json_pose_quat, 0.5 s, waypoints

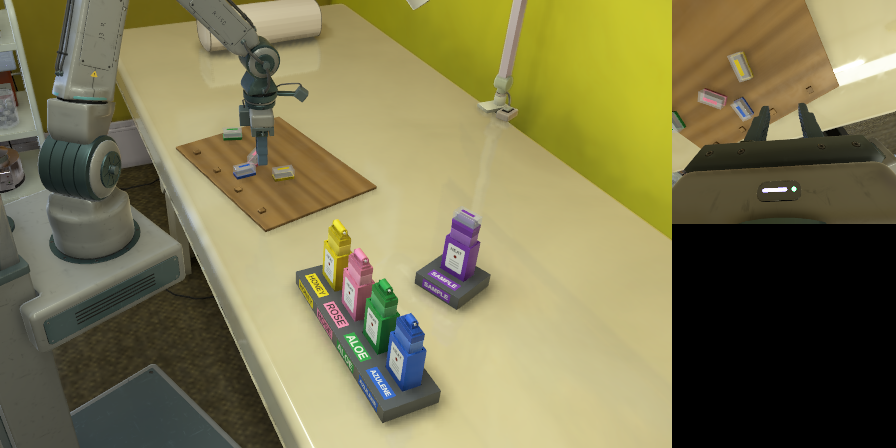R 456 -21 123, 0 -1 -100, -58 -81 0, 41. Base. Camera -377 -1025 886, 59 55 -59, 70 -71 4
{"arm": {"position": [0.456, -0.021, 0.123], "rotation": [0.002, 0.952, -0.307, 0.002], "gripper": 0.041}, "base": [0.000, 0.000, 0.000]}

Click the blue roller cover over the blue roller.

{"arm": {"position": [0.486, 0.080, 0.058], "rotation": [-0.003, 0.991, -0.135, 0.001]}}
